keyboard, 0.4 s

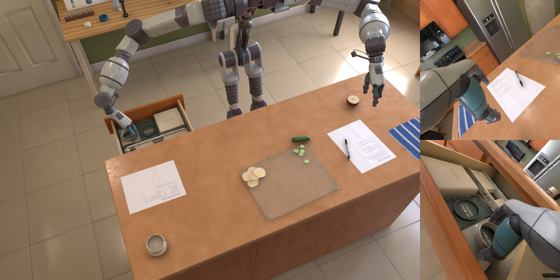R -567 1637 1318, 1 100 -7, 80 -5 -60, 82, tips 22 7 153, 30 109 154, 7 110 155. L 736 1305 1235, 2 99 -17, -12 17 98, 58, tips 21 -5 153, 21 -111 154, 8 -54 93. Base. Camera 1681, -4 79 61, 100 5 0

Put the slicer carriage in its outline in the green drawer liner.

R> z8 thumb 0 -6 0 index 0 5 0 middle 0 5 0
